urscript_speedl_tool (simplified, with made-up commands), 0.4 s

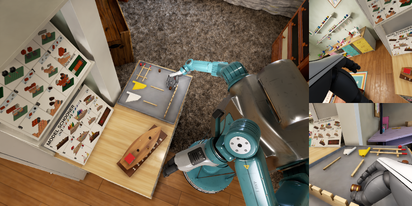R 123 1248 801, -23 67 -71, -95 0 31, 11, tips 15 28 124, 15 66 125, 6 43 74. L 89 603 110, 0 100 0, 94 0 33, 96, tips 15 12 123, 21 -106 124, 4 -106 125. Base. Camera 1273, 0 88 47, 100 0 0

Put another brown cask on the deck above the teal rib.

right: speedl(in_tool([-0.009, 0.000, 0.009, 0.00, 0.00, 0.00]), a=5)
right: rq_move(217)
right: set_thumb([0.000, -0.010, 0.001])
right: set_index([-0.001, 0.006, 0.001])
right: set_middle([0.000, 0.000, 0.001])
left: speedl(in_tool([0.000, 0.000, 0.000, 0.00, 0.00, 0.00]), a=5)
left: rq_move(0)
left: set_thumb([0.000, 0.000, 0.000])
left: set_index([0.000, 0.000, 0.000])
left: set_middle([0.000, 0.000, 0.000])
set_base([0.000, 0.000, 0.000])
